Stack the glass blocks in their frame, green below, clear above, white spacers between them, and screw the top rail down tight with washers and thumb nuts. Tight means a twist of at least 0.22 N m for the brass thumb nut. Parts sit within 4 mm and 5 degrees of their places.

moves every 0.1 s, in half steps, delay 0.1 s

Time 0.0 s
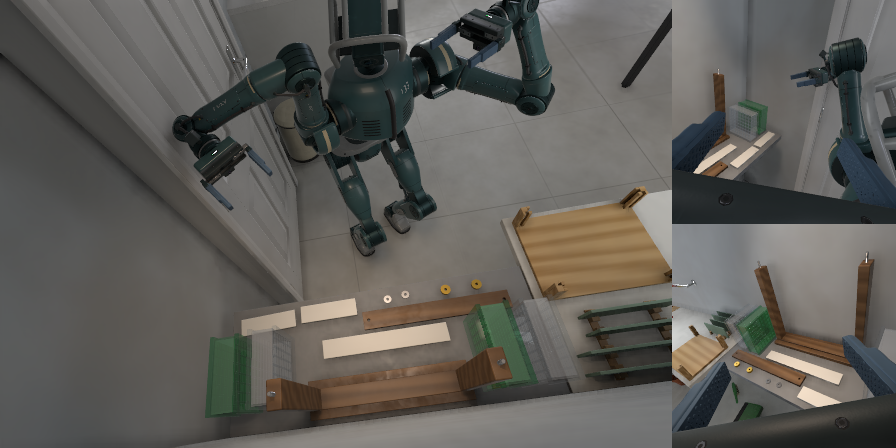C560 R424655360567529432428501430110e458621415 L543634428418507443444511582110e617700453

hold
B504501506
B513503521
B524505539
B531507552
B533508556
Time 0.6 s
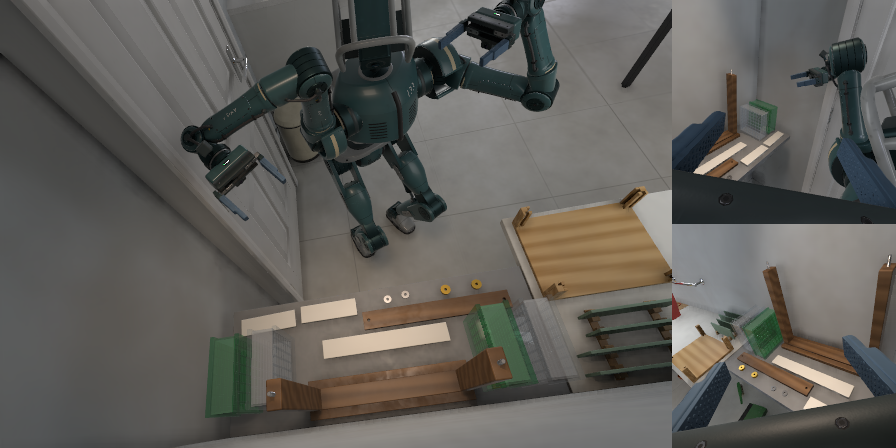C560 R437655349572529437434501425110e465621410 L550634427422507437438511578110e621700456

B529507549
B519504532
hold
hold
hold
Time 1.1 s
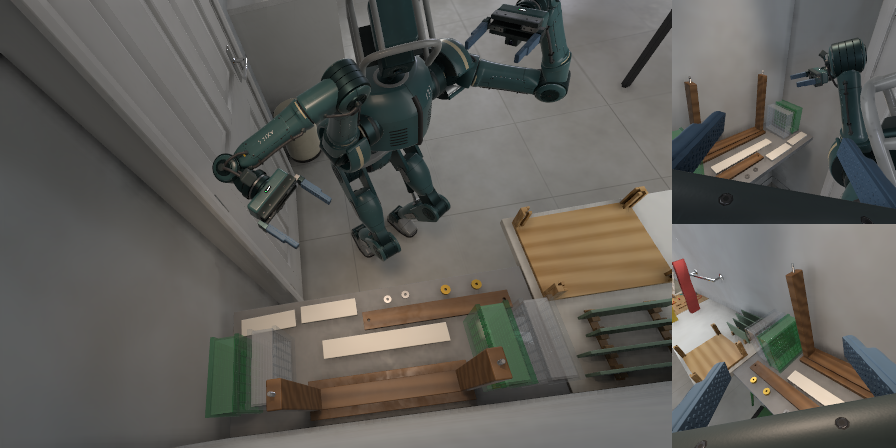C560 R461655335579530447444501417110e484621396 L564635425431507428429511570110e632700465

hold
hold
hold
hold
R500498500 L500498500
R500492500e500492500 L500492500e500492500
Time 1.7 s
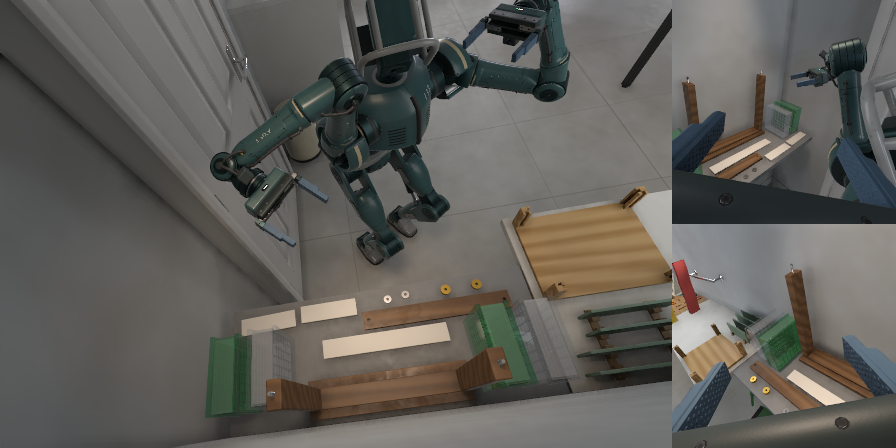C560 R460655335579529446443501418110e483621397 L563634426431507428429511570110e631700465

R500482500e500480500 L500482500e500482500
R500470500e500468500 L500470500e500470500
R500460500e500462500 L500460500e500460500
R500448500e502458502 L500448500e500448498
R500450500e502458502 L500450500e500450498
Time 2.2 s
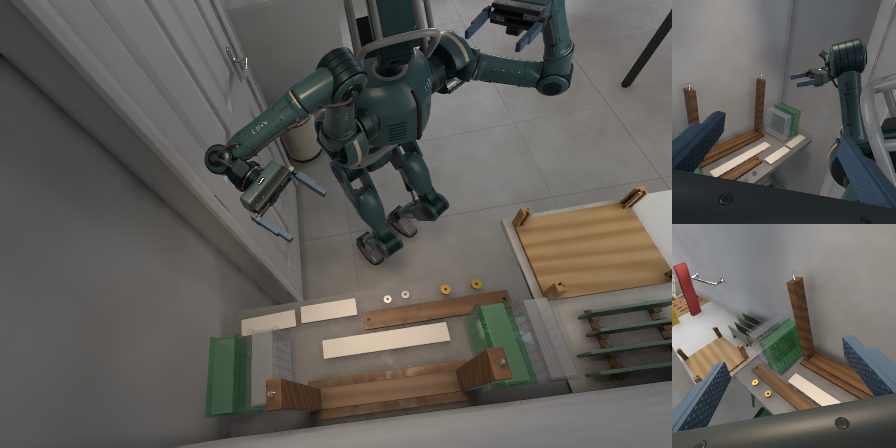C560 R460648335579529446444501417110e483616397 L563627426431507428429511570110e631694464

R500452500e500458502 L500454500e500454500
R500460500e500458500 L500460500e500460500
R500460500e500458500 L500460500e500460500
R500460500e500458500 L500458500e500458500
R500456500e500458500 L500456500e500456500
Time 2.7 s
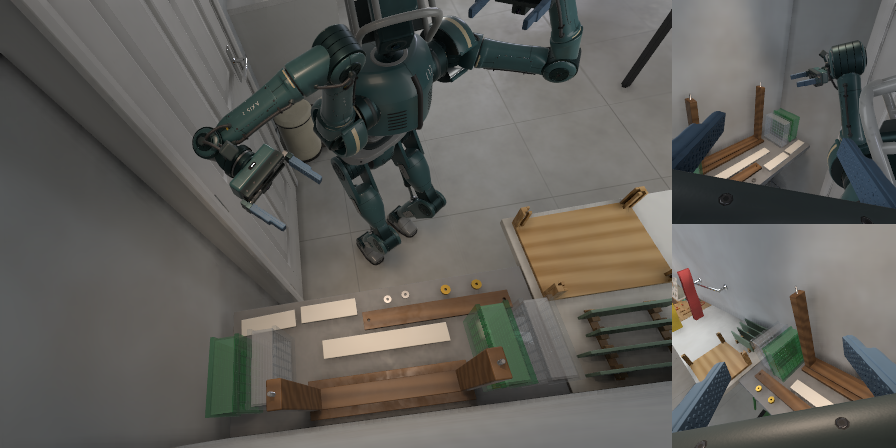C560 R460636335579529446444501417110e483604397 L563615426431507428429511570110e631682464

R500458500e500458500 L500460500e500460500
R500460500e500458500 L500460500e500460500
R500460500e500458500 L500458500e500458500
R500460500e500458500 L500458500e500458500
R500460500e500458500 L500460500e500460500
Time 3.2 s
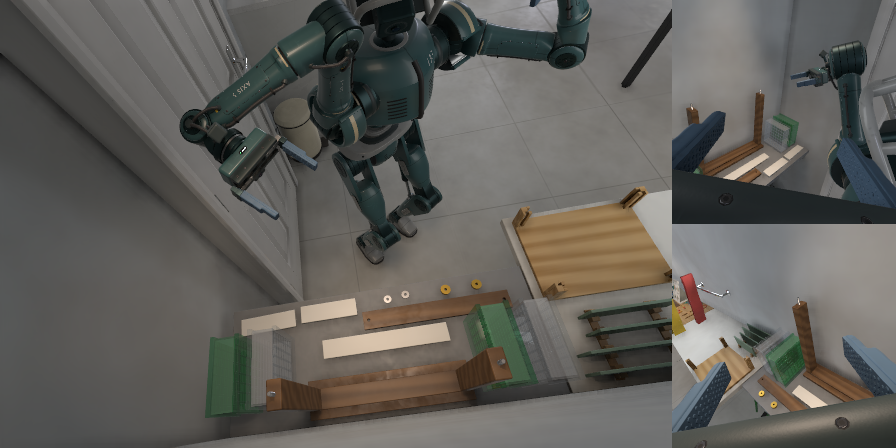C560 R460625335579529446444501417110e483593398 L563604426431507428429511570110e631670464

R500460500e500458500 L500460500e500460500
R500458500e500458500 L500458500e500458500
R500456500e500458500 L500456500e500456500
R500460500e500458498 L500460500e500460502
R500468500e499458496 L500468500e500468502
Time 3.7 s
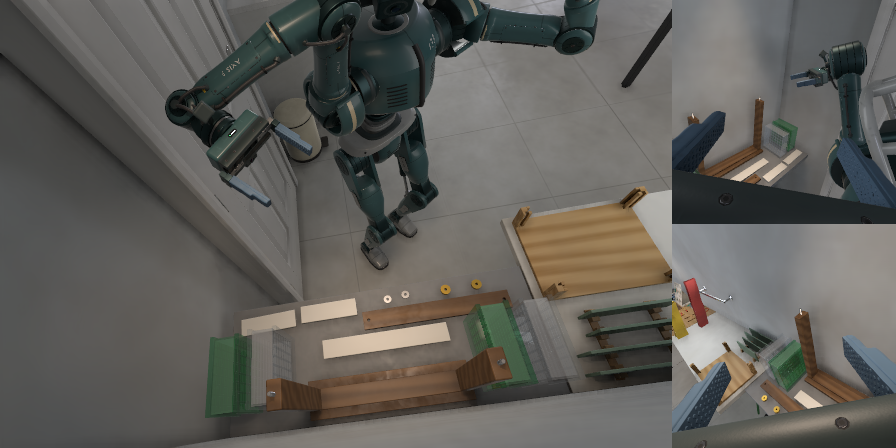C560 R460614335579529446444501417110e483582398 L563593426431507428429511570110e631659464

R500480500e499468496 L500480500e500480502
L500492500
R500498500
hold
hold
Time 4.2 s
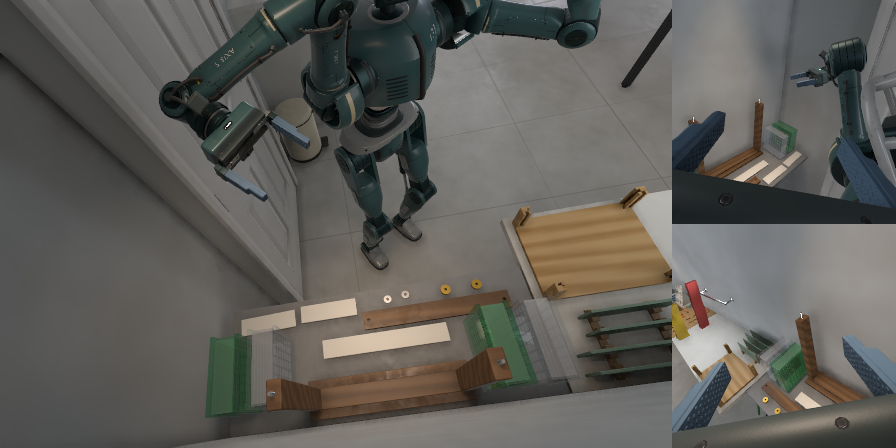C560 R460610335579529446443501418110e483576397 L563589426431507428429511570110e631655465

hold
R482496512507512509500 L508502489506498503500
R466496523516522516500 L516504476509496505500
R459496530519528521500 L520506473511494506500
R458496528519528521500 L518508472513494506500
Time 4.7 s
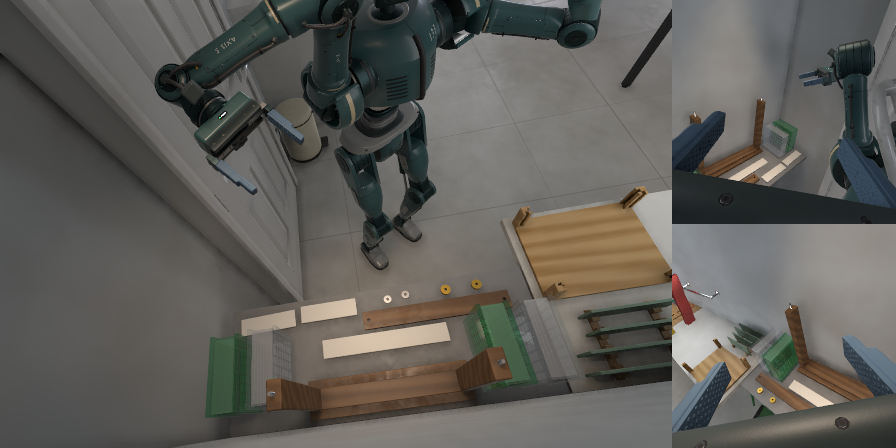C560 R456609339571539441435502424110e486576398 L565590423432508427428507569110e632655465

R456496528519528521500 L516508472513496506500
R455498530519528521500 L516508472513496506500
R457496530519526521500 L518508472513494506500
R457496532519526521500 L520508473512494504500
R455494532519528521500 L518508472512494504500
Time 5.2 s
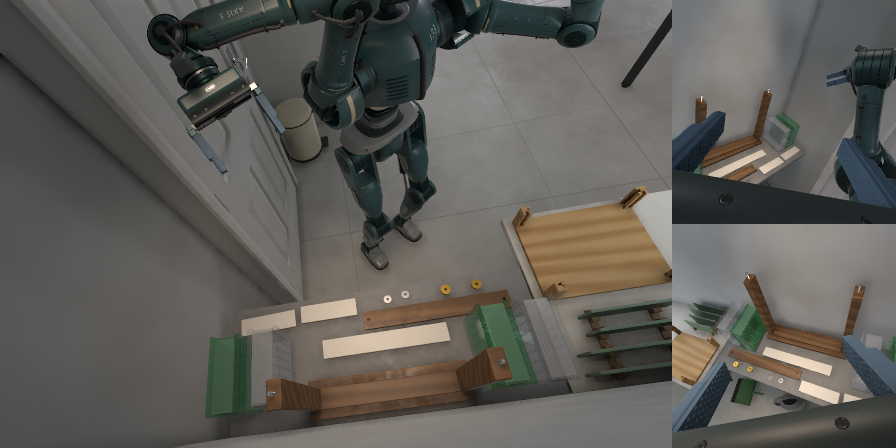C560 R444608347545561435418500443110e492578399 L570592415435514426425494565110e632655465

R457496532519528521500 L516510474511494506500
R457496532519528521500 L518510474513494506500
R457494532519526521500 L520512475514494504500
R455494534519526521500 L518512476512494504500
R455494534519528521500 L518514476512494504500
